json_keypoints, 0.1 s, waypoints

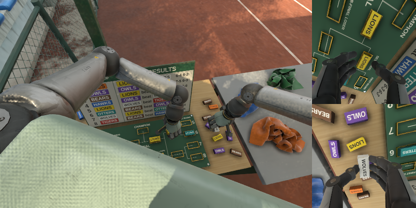R 485 -204 77, 0 0 -100, -38 93 1, 20, tips 0 -19 144, 23 19 146, 0 19 146, -23 19 146. L 373 35 74, 0 0 -100, 61 79 -1, 36, tips 0 28 145, 23 -26 147, 0 -26 147, -23 -26 147. Base. Head 20 60. Camera 119 22 798, 46 17 -87, 34 -94 0
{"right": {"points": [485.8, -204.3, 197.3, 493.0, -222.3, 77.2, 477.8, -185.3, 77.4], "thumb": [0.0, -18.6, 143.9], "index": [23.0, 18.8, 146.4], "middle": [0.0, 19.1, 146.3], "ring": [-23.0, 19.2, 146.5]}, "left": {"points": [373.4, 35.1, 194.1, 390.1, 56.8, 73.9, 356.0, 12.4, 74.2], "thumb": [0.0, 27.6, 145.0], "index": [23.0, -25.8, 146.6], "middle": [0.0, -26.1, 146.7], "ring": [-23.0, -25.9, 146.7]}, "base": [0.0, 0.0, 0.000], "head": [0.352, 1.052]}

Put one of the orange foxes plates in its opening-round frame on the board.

{"right": {"points": [409.2, -153.6, 196.7, 403.4, -164.4, 76.7, 413.6, -141.4, 76.8], "thumb": [0.0, 6.9, 132.0], "index": [23.0, 3.7, 141.4], "middle": [0.0, 4.6, 141.3], "ring": [-23.0, 4.2, 141.4]}, "left": {"points": [320.9, 175.3, 206.3, 324.5, 202.1, 86.0, 312.4, 146.4, 86.7], "thumb": [0.0, 28.2, 144.6], "index": [23.0, -26.5, 146.5], "middle": [0.0, -26.4, 146.6], "ring": [-23.0, -26.2, 146.6]}, "base": [-0.3, -0.2, 0.000], "head": [0.350, 1.050]}
